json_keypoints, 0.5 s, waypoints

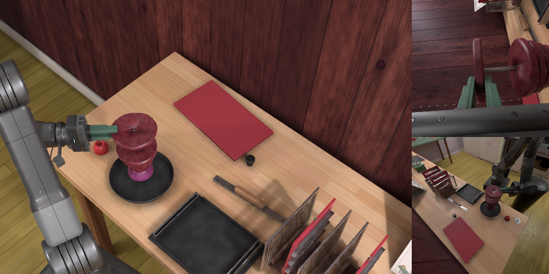R 388 141 242, 61 -79 -1, 0 0 -100, 14. Base. Camera -244 -587 1420, 51 34 -79, 56 -83 0
{"arm": {"points": [315.1, 235.8, 242.3, 388.5, 140.7, 258.7, 388.3, 140.8, 224.5]}, "base": [0.0, 0.0, 0.000]}

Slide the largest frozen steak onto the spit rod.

{"arm": {"points": [315.4, 235.9, 240.6, 388.6, 140.9, 269.3, 388.7, 140.7, 212.9]}}
